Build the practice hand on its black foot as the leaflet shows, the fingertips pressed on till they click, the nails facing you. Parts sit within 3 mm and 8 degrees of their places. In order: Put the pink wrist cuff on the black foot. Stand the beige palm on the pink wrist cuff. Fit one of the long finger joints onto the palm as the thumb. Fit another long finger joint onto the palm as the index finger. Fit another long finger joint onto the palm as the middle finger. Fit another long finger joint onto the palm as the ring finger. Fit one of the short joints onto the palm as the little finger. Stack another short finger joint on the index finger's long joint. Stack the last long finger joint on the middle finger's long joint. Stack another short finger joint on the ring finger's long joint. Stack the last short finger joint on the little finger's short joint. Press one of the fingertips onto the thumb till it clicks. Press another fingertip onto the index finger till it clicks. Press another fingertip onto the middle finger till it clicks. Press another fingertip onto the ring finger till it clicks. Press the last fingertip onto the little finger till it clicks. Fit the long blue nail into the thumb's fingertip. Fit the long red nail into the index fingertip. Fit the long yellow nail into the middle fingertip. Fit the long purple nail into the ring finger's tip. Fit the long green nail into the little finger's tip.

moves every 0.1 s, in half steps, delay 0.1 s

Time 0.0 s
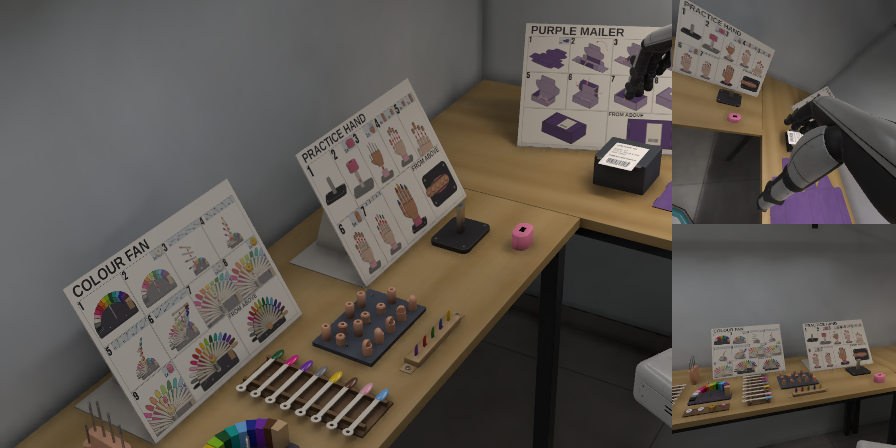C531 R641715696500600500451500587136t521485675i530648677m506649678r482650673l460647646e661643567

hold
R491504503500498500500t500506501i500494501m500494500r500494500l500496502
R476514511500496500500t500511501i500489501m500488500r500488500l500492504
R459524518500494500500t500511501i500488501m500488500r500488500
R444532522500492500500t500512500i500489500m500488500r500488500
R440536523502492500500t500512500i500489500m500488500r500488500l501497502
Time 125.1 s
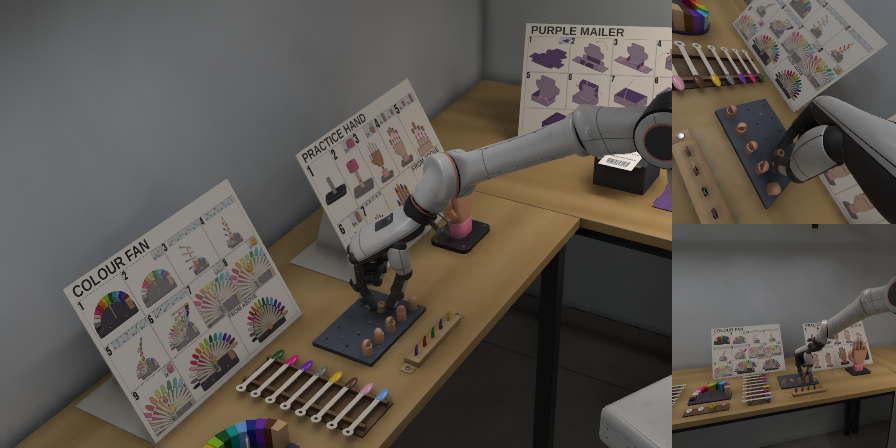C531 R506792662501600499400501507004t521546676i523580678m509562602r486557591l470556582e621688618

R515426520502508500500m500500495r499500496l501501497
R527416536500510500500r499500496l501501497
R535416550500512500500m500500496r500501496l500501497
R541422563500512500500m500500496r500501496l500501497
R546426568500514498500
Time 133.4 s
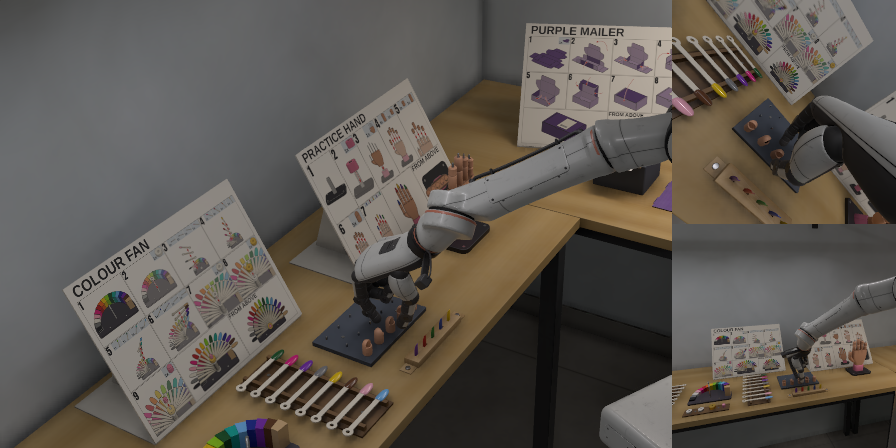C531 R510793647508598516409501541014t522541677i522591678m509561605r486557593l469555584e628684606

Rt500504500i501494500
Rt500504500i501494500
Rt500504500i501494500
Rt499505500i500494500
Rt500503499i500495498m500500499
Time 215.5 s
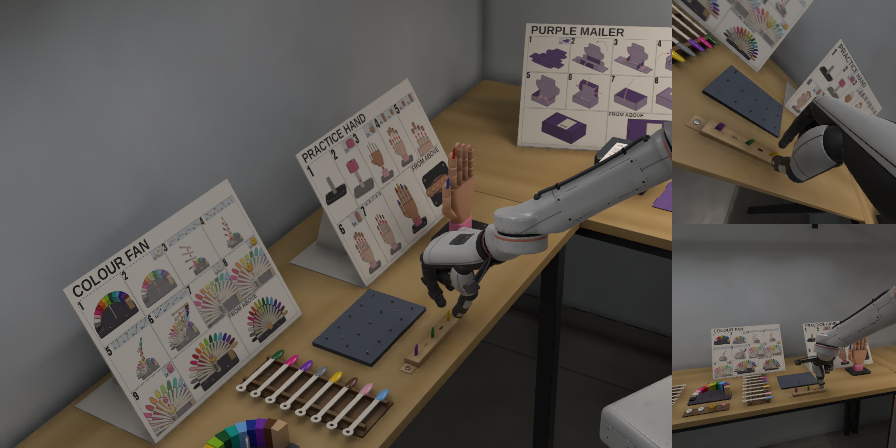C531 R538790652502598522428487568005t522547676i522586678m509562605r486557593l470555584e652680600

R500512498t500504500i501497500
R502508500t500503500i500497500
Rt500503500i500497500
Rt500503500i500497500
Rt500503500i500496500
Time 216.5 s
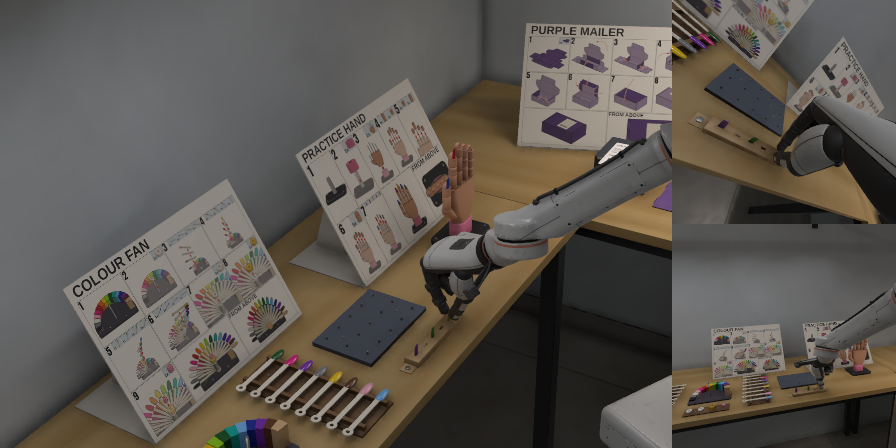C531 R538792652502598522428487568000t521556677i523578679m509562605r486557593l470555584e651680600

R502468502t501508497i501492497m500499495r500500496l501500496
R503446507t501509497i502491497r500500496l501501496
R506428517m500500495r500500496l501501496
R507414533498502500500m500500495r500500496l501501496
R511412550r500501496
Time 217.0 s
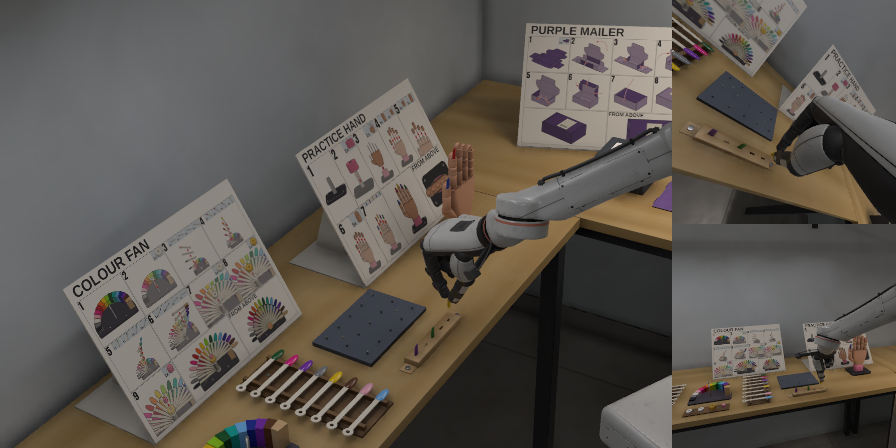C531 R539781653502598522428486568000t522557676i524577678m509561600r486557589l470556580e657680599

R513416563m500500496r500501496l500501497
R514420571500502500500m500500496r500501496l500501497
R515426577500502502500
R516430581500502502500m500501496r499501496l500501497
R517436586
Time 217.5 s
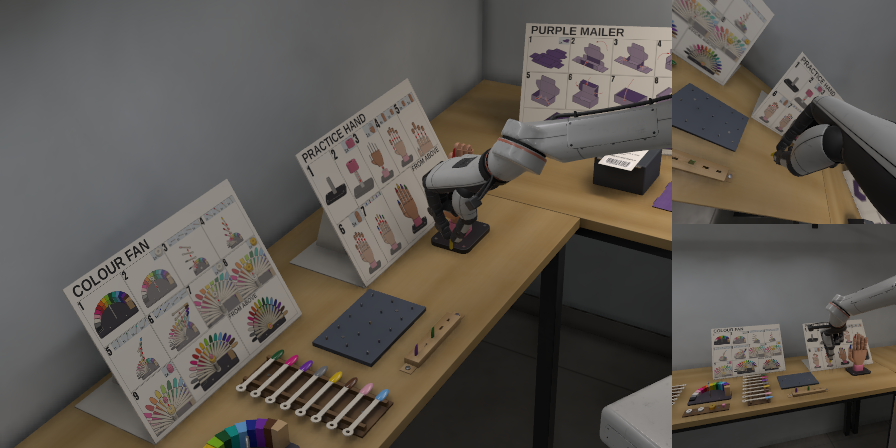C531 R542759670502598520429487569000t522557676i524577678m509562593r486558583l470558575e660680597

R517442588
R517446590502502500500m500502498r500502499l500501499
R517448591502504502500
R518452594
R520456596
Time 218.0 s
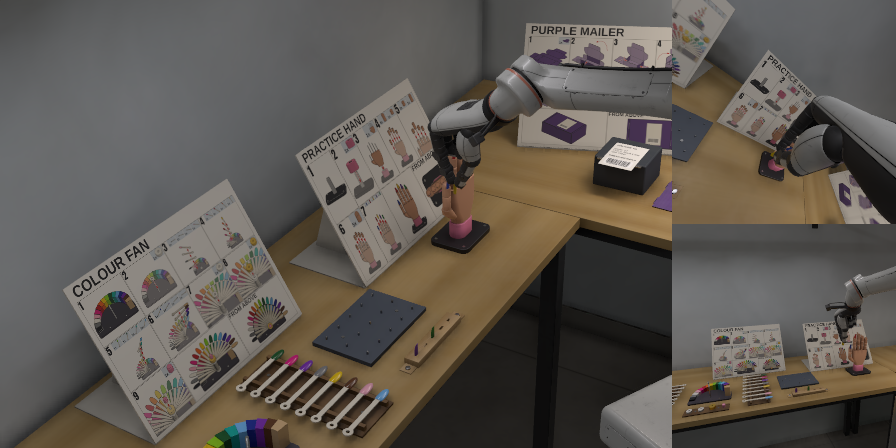C531 R545743694501598519430487570000t522557676i524577678m509564589r486560580l469559573e654680600

R518460596500502502500
R518466596
R519478592
R516492579
R511508548
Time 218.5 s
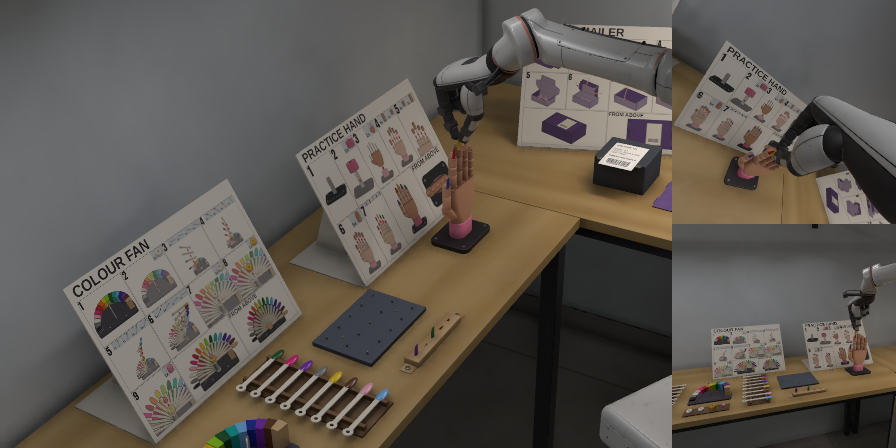C531 R550734720501598518431488571000t522557676i524577678m509565589r486560580l469559573e644681611

R506520517
R502516500
hold
hold
hold
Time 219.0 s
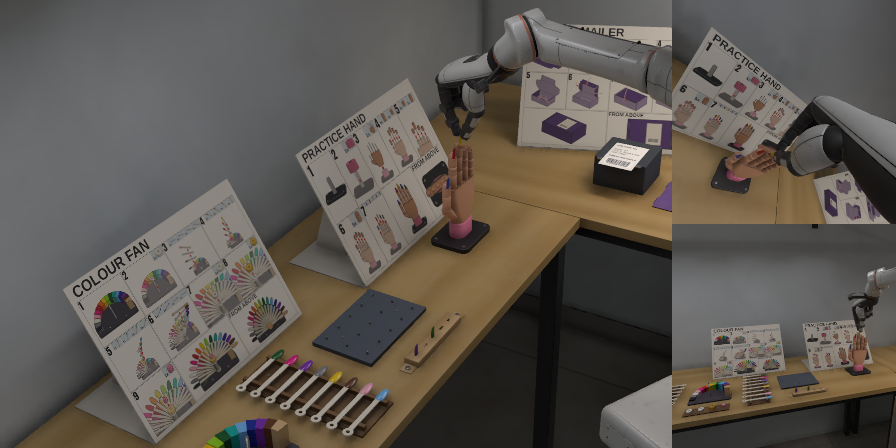C531 R551737727501598518431487571000t522557676i524577678m509565589r486560580l469559573e642682615

hold
hold
R503500496
hold
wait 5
R500498500502500498500t502508497r499501499
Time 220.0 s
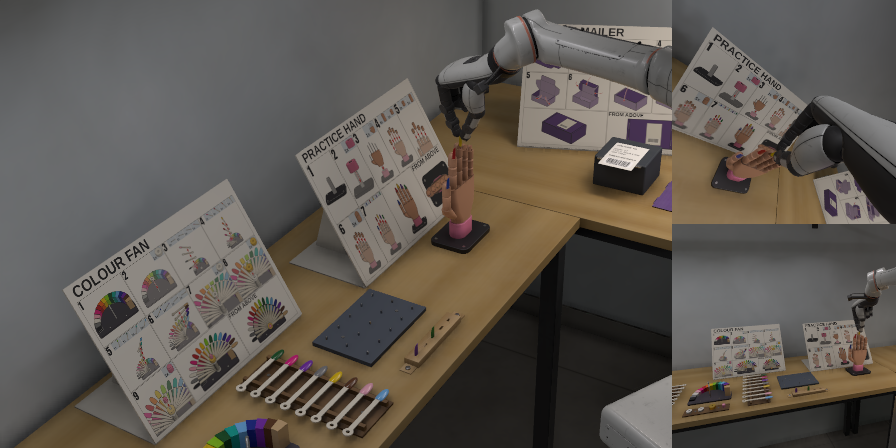C531 R551737727501598519431487571000t522557676i524577678m509565589r486560580l469559573e642682614

R498500500505498497500
R498502502505498497500
R502504502
R502506500
R502506498
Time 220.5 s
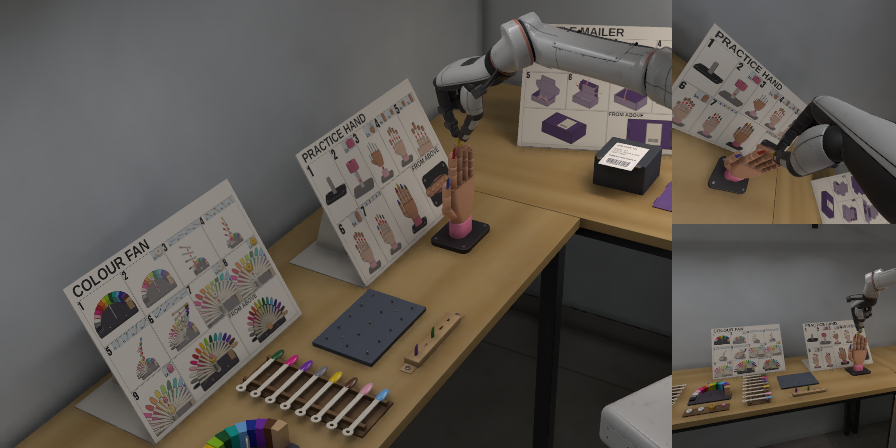C531 R551738727503598521430487570000t522557676i524576678m509565589r485561580l469559573e642682615

R502506498
R502506498
R502506498
R502498498
hold
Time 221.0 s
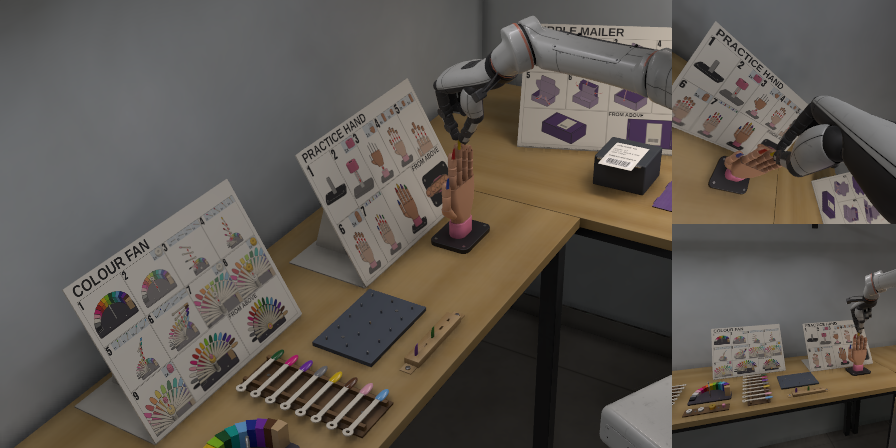C531 R551739727502598521430486570000t522557676i524577678m509565589r485561580l469559573e642682614

hold
hold
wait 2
R502498500
R504496501500498502500
R504494501
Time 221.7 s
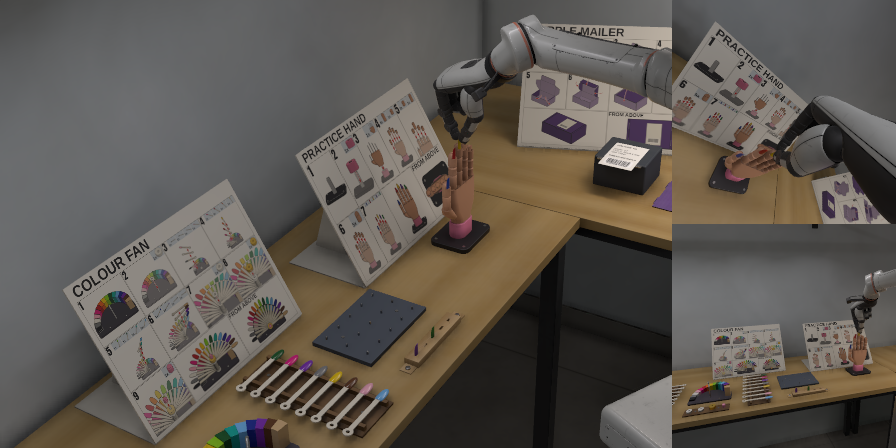C531 R551739727502598521430487570000t522557676i524576678m509565589r485561580l469559573e642682614

hold
R502498500500500502500
R502502500
R502504498
R500504498
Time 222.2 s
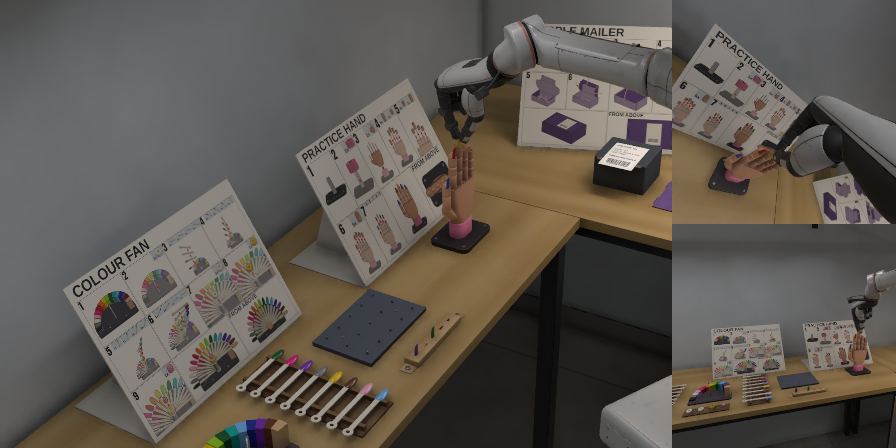C531 R551739728501598521430486570000t522557676i524576678m509565589r485561580l469559573e642682614

R502506498
R502506498
R502504498
R502502498
hold
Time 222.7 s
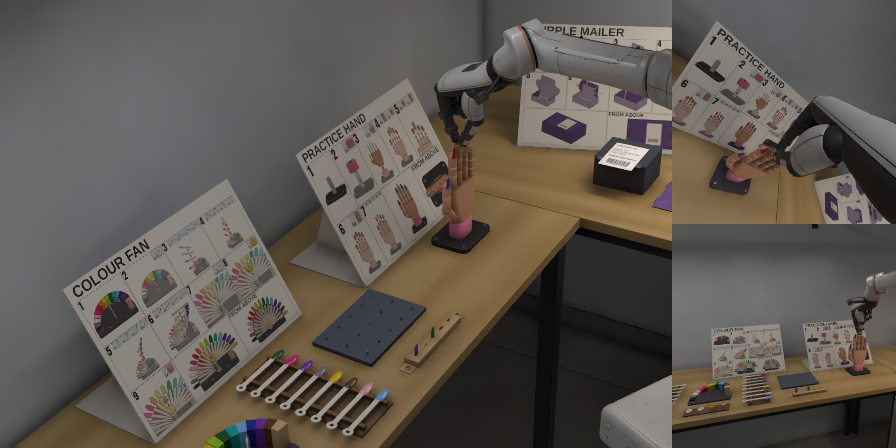C531 R551741727501598521430486570000t522557676i524576678m509565589r485561580l469559573e642682614

hold
Rt501505499i500494498
R502498500t500501500i500499500
Rt500499500i500501500
R502498498t500499500i500502500
Rt500498500i500502500
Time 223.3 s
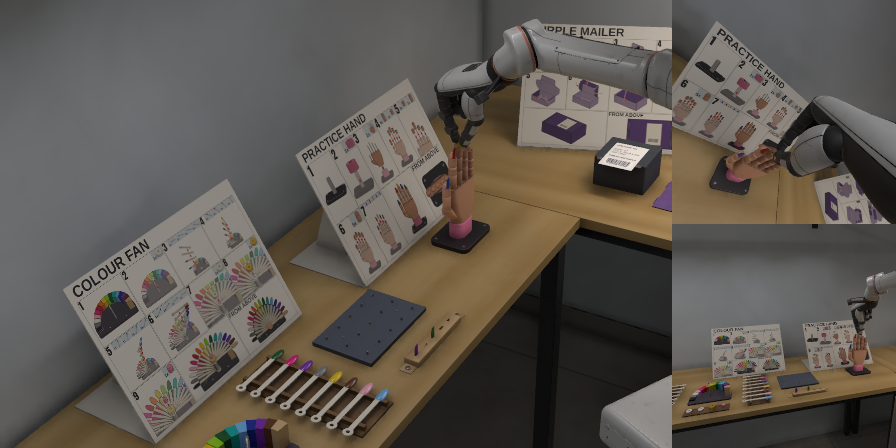C531 R551741728501598521430486570000t522556676i524577678m509565589r485561580l469559573e642682614

R501496496t500498500i500503500
R498486488t500493500i499507500m500500503r500499502l500499502
R494476473m500498509r501495505l500500504
R486482443m500499506r500497508l501498505
R478498416t500497500i499502500m499498509r500499505l502497508
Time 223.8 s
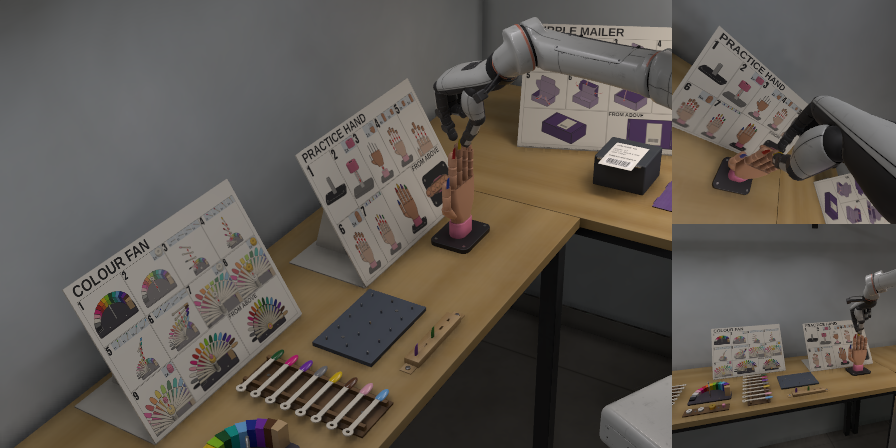C531 R550738723501598521430485570004t522549676i523585678m509563595r486557583l468559575e644681611

R474512401m499501505r500500504
R473516397500498498500m499501505r500500503l500500504
R473522397m500500503r500500503l500500503
R471526397m500500503r500500503
R473530399r500500503
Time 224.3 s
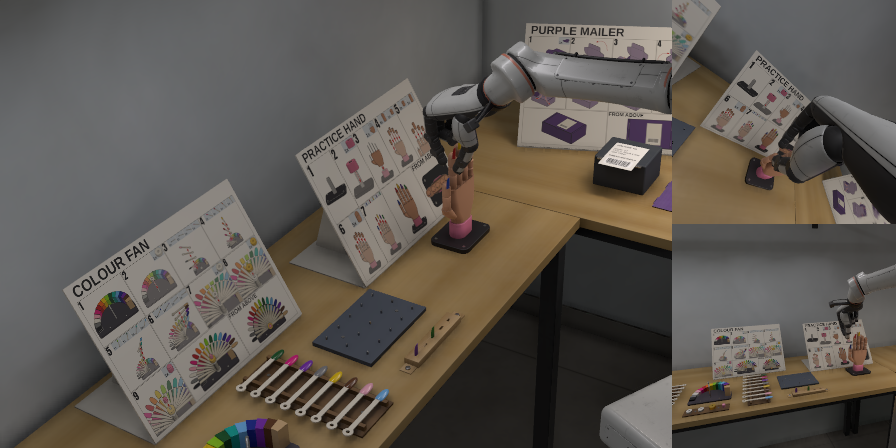C531 R543742699501597522429485569006t522547676i522586678m509563602r486557590l469556583e651680602

R473532399m500499502r500500503
R473534397l501500501
R472536401498498498500m500499502
R472540403m500500501
R474542405
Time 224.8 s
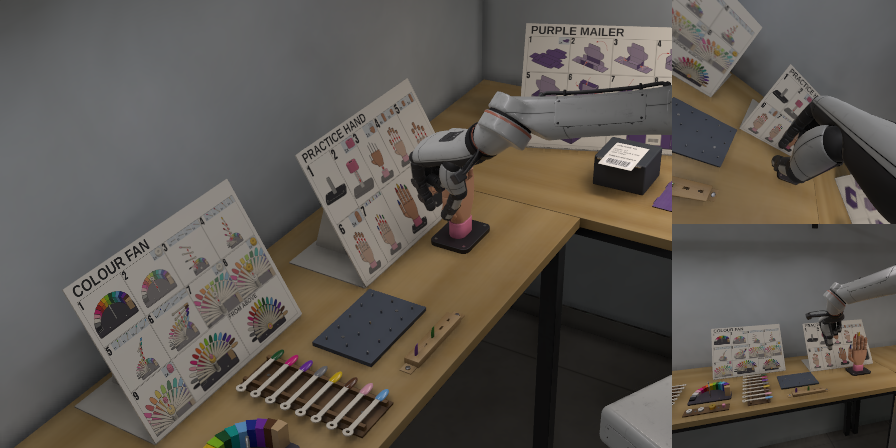C531 R534751671502597523429485569006t522547676i522586678m509562605r486557593l470556585e656680599

R474546405
R476550407
R477554410
R477560412498498498500
R476568418
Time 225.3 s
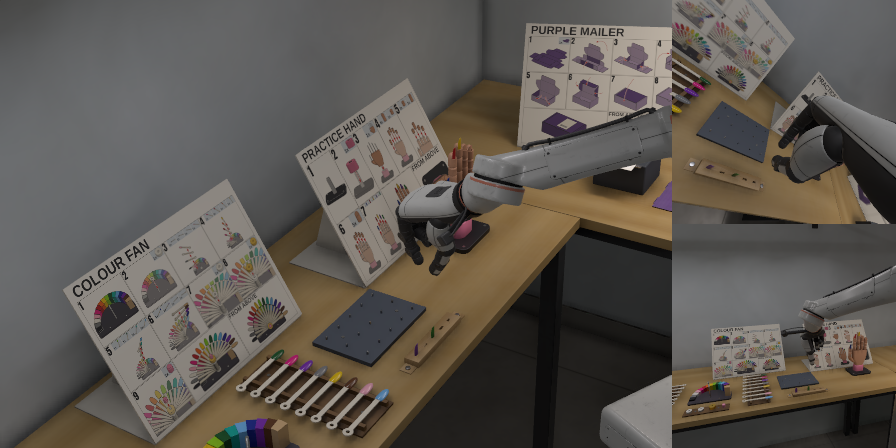C531 R527764645502597523429485569006t522547676i522586678m509562606r486557593l470556585e652680600

R480574428496498499500
R486580445
R491576464498498500500
R496560483
R501540496
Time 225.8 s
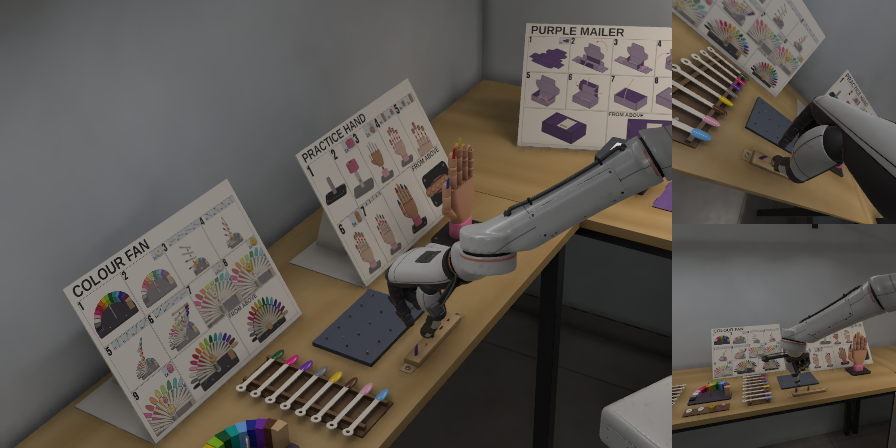C531 R522785628503597523428486568006t522547676i522586678m509562606r486557593l470556585e640681599

R504518503
R502504502
hold
R502498500
hold
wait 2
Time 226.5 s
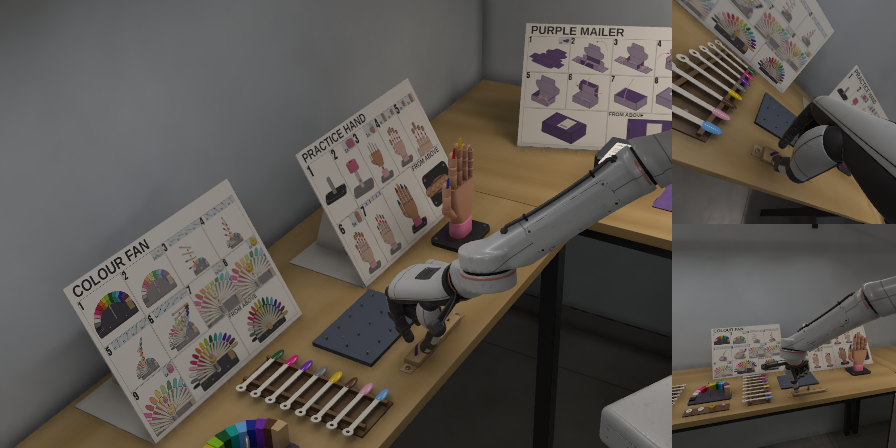C531 R522790627503597522427487567006t522547676i522586678m509562606r486557593l470556585e638681599

R502498502
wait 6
R500504500t499503500i500496500
R500510500
R502510500t500503500i501495500
R502506500500500502500t500503500i500495500
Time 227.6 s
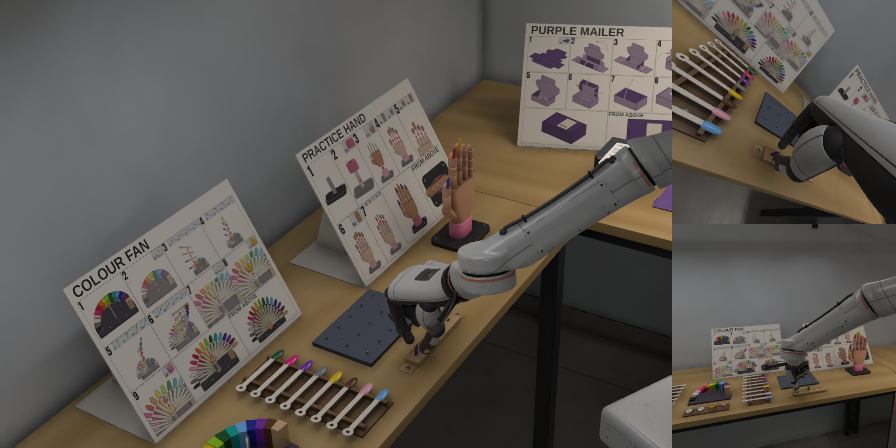C531 R522791627503597522427487568002t521549676i522583678m509562606r486557593l470556585e637681599

R502502500t500503500i500495500
Ri500495500
Rt500503501i501495500
Rt500503501
Rt500504500i500497500
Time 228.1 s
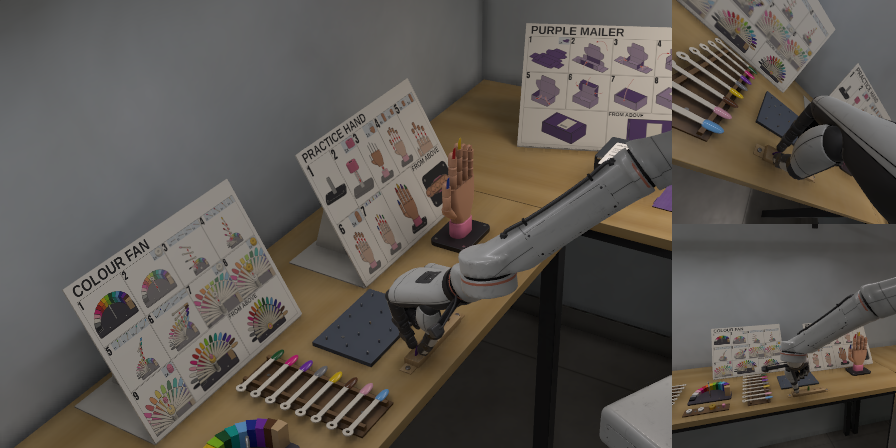C531 R522792627502598522428486568000t521553676i523576679m509562606r486557593l470556585e637681599

Rt500502499i500497499
R502498500t501505498i501493498m500500497r500500498l500500498
R502486500t501509497i502489496m500499495r500500496l501500496
R502468502r500500496
R504444511498502500500t501511497i502489497m500500495r500500496l501501496
